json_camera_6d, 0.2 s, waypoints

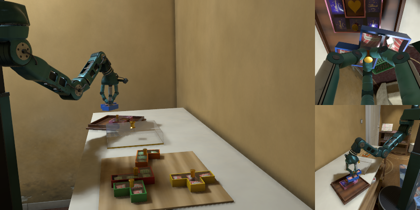R -260 -20 1680, -5 97 22, -74 11 -67, 7, tips 0 -10 152, 12 7 152, -11 6 152. Base. Camera 1214, -3 -98 -18
{"arm": {"position": [-0.260, -0.020, 1.680], "rotation": [0.675, 0.191, -0.713, -0.736, 0.115, -0.667], "gripper": 0.007, "thumb": [0.000, -0.010, 0.152], "index": [0.012, 0.007, 0.152], "middle": [-0.011, 0.006, 0.152]}, "base": [0.000, 0.000, 0.000]}

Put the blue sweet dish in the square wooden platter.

{"arm": {"position": [-0.282, -0.008, 1.718], "rotation": [0.783, 0.191, -0.592, -0.619, 0.146, -0.772], "gripper": 0.000, "thumb": [0.000, 0.002, 0.146], "index": [-0.004, -0.002, 0.142], "middle": [0.004, -0.002, 0.142]}, "base": [0.000, 0.000, 0.000]}
